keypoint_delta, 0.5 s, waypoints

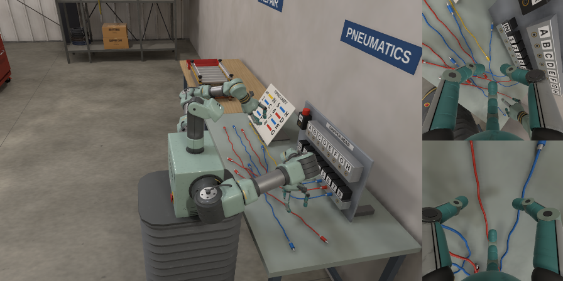R 422 1028 1119, 17 96 -23, -98 19 9, 80, tips 0 -54 146, 39 23 147, -39 22 147. L 290 783 1504, 60 79 12, 77 -62 16, 31, tips 0 24 147, 20 -12 147, -20 -11 146. Base. Camera 1112, 2 52 85, 100 -4 0

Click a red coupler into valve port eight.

R531514484484469445582484467t500521500i481489500m518490500 L500500500504497501497503499i500500500m500500500 B500500500
